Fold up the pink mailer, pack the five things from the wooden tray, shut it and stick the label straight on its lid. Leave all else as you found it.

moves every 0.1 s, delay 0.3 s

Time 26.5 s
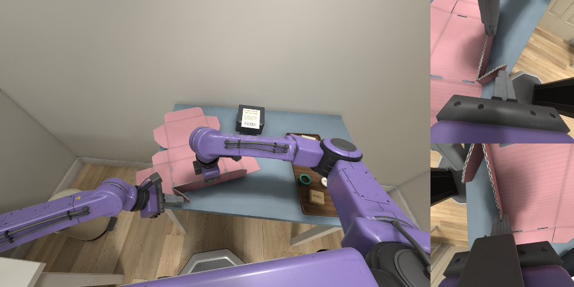C553 R495648320501600497472503596002e577598312 L468648301567571520528500404000e367581240 E492553

R502496500501500505500 L437475534485492491500
R503493500501500507500 L440474548482491489500
R504492501502500508500 L446475560479489488500
R504491501501501508500e517505492 L452477568475486487500
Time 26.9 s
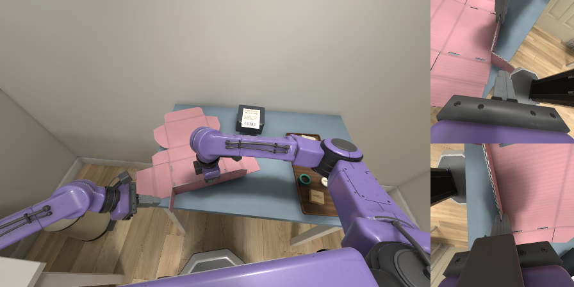C553 R495648321500600498472502596002e579598312 L449642301569570518533492406000e366576226 E492553

R504491501501501508500e517506491 L465481574472483486500e508508562
R504490501501501509500 L477488577469480486500e515512571
R504490501501500509500 L489501576468479486500
R504490501502501509500 L498513569469480488500
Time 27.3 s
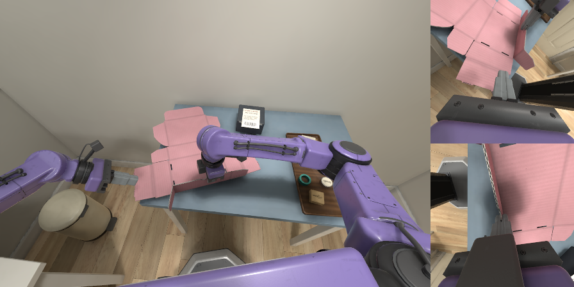C553 R496645321491600500472498596002e584599309 L431635320576564511542465416000e366577239 E492553

R503491500501501508500 L503524548477486492500
R502493500501501507500 L505529526486493496500
L503524509
R501497499
